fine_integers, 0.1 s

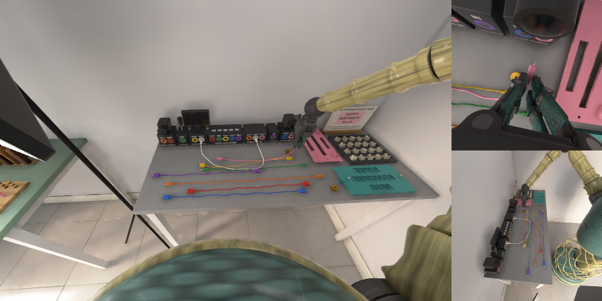R 737 -419 79, 12 -1 -99, -9 -100 0, 11. Base. Camera 131 -5 644, 71 -3 -71, -5 -100 0
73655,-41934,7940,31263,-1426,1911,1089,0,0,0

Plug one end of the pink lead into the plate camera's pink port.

75116,-43022,6905,31360,-137,1913,28,2,0,-1
